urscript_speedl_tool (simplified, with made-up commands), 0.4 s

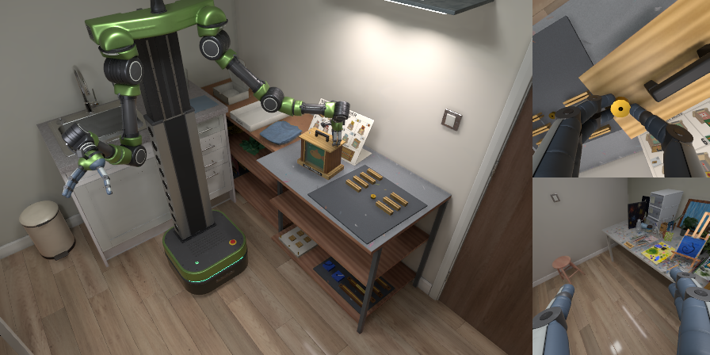R -652 832 985, 3 50 -86, -100 0 -3, 126, tips 0 -75 146, 12 74 147, -12 74 147. L 324 1120 1679, 0 100 0, -7 0 100, 19, tips 0 19 146, 12 -17 147, -12 -17 147. Base. Camera 1331, -2 63 78, 100 4 0

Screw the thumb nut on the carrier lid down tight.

right: speedl(in_tool([0.000, 0.000, 0.000, 0.00, 0.00, 0.00]), a=5)
right: rq_move(0)
right: set_thumb([0.000, 0.000, 0.000])
right: set_index([0.000, 0.000, 0.000])
right: set_middle([0.000, 0.000, 0.000])
left: speedl(in_tool([0.001, 0.001, 0.000, -0.01, 0.01, 0.65]), a=5)
left: rq_move(253)
left: set_thumb([0.000, -0.066, -0.039])
left: set_index([0.000, 0.056, -0.029])
left: set_middle([0.000, 0.055, -0.024])
set_base([0.000, 0.000, 0.000])
